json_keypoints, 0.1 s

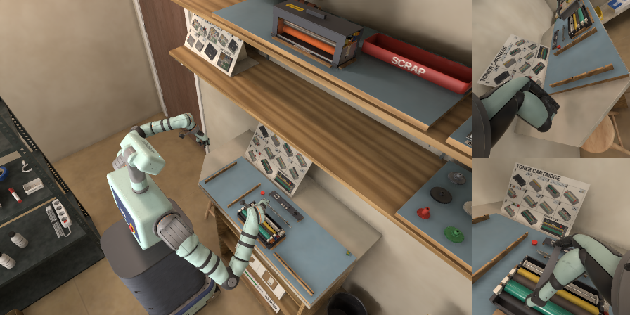R 477 -245 130, 0 50 -87, 100 0 0, 81, tips 13 -18 99, 18 94 101, 3 93 104. L 505 257 151, 0 0 -100, -57 82 0, 0, tips 18 -37 68, 14 -40 105, 5 -36 63. Base. Camera -92 -846 1418, 40 53 -74, 78 -63 -3
{"right": {"points": [476.4, -305.1, 233.8, 426.5, -245.0, 129.8, 527.1, -245.1, 130.1], "thumb": [13.4, -17.9, 99.4], "index": [17.7, 93.6, 101.4], "middle": [3.2, 92.9, 103.5]}, "left": {"points": [505.7, 256.5, 270.9, 499.7, 264.8, 150.9, 511.2, 248.4, 150.9], "thumb": [17.7, -36.9, 67.8], "index": [14.4, -40.4, 104.7], "middle": [5.4, -36.5, 62.9]}, "base": [0.0, 0.0, 0.000]}

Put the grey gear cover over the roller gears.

{"right": {"points": [476.5, -305.4, 234.0, 426.6, -245.2, 129.9, 527.2, -245.2, 130.3], "thumb": [11.3, -10.9, 101.6], "index": [16.8, 80.3, 105.3], "middle": [3.6, 84.3, 104.6]}, "left": {"points": [505.7, 256.3, 270.8, 499.7, 264.7, 150.8, 511.2, 248.3, 150.8], "thumb": [18.4, -36.7, 68.4], "index": [14.2, -40.4, 105.0], "middle": [5.4, -36.2, 62.8]}, "base": [0.1, -53.5, 0.000]}
